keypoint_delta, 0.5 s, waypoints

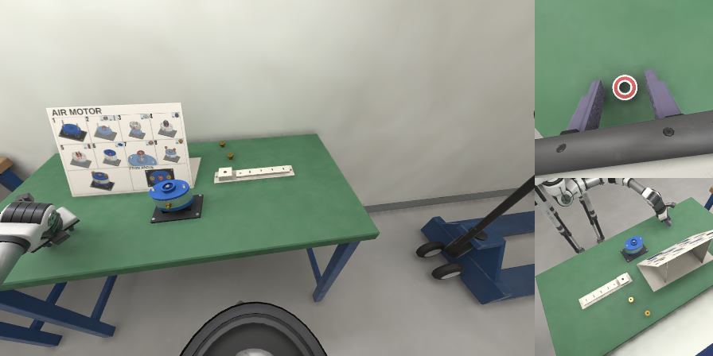R -632 526 305, -53 80 27, 46 0 89, 48. Camera 544, 0 69 73, 100 0 0

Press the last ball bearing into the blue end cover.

R500500500522500542479500458
